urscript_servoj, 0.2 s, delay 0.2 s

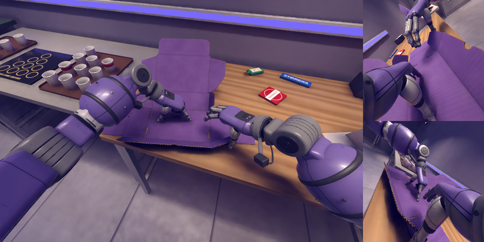R joints 40 44 -22 123 47 -49 -1, 492 -119 65, 30 23 -93, 70 61 37, 96, tips 15 -18 120, 21 99 125, 4 99 125, -12 99 122. L joints 83 18 -48 65 77 -73 -60, 586 27 10, 5 -1 -100, -5 100 -2, 78, tips 15 18 120, 15 -107 123, 6 -44 74, -10 -40 66. Torso joints 379. Base. Head 0 49. Camera 179 0 474, 65 0 -76, 0 -100 0
servoj([0.7045, 0.7683, -0.3916, 2.1537, 0.8181, -0.8546, -0.0138]) # right
rq_move(0) # right
set_thumb([0.015, -0.018, 0.120]) # right
set_index([0.021, 0.099, 0.125]) # right
set_middle([0.004, 0.099, 0.125]) # right
set_ring([-0.012, 0.099, 0.122]) # right
servoj([1.4473, 0.3065, -0.8423, 1.1311, 1.3363, -1.2790, -1.0438]) # left
rq_move(48) # left
set_thumb([0.015, 0.018, 0.120]) # left
set_index([0.015, -0.107, 0.123]) # left
set_middle([0.006, -0.044, 0.074]) # left
set_ring([-0.010, -0.040, 0.066]) # left
set_torso([0.379])
set_base([0.000, 0.000, 0.0000])
set_head([0.0011, 0.8600])

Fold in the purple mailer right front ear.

servoj([1.0493, 0.7352, -0.5762, 1.9815, 1.1116, -1.0707, -0.2654]) # right
rq_move(29) # right
set_thumb([0.015, -0.017, 0.120]) # right
set_index([0.021, 0.083, 0.126]) # right
set_middle([0.004, 0.080, 0.125]) # right
set_ring([-0.012, 0.079, 0.122]) # right
servoj([1.4412, 0.2959, -0.8561, 1.1107, 1.3294, -1.2807, -1.0538]) # left
rq_move(44) # left
set_thumb([0.018, 0.018, 0.120]) # left
set_index([0.021, -0.114, 0.120]) # left
set_middle([0.006, -0.044, 0.075]) # left
set_base([0.000, 0.000, -0.0001])
set_head([0.0028, 0.8600])
